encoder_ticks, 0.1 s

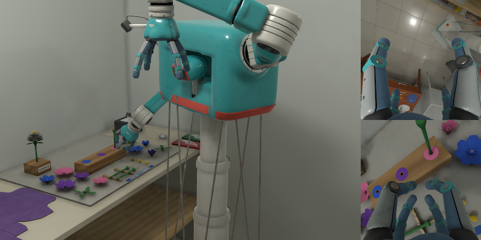R joints -38 37 -19 121 -22 -81 -91, 135 -487 907, 18 -63 -76, -49 61 -63, 25, tips 0 -19 123, 20 0 123, 0 19 123, -20 0 123. L joints 89 72 -55 99 -71 111 -38, 424 313 1393, 0 0 -100, 0 -100 0, 126, tips 0 73 123, 73 0 123, 0 -73 123, -73 0 123. Torso joints 673. Base. Camera 1009 1225 1590, -55 -78 -29, -82 57 0
1617,2467,1826,3427,1792,1131,1015,25,0,-19,123,20,0,123,0,19,123,-20,0,123,3062,2872,1426,3179,1236,3313,1614,126,0,73,123,73,0,123,0,-73,123,-73,0,123,673,0,0,2048

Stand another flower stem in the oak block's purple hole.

1625,2444,1863,3445,1865,1123,1034,26,0,-20,123,20,0,123,0,20,123,-20,0,123,3062,2872,1426,3179,1237,3313,1614,126,0,73,123,73,0,123,0,-73,123,-73,0,123,673,0,0,2048
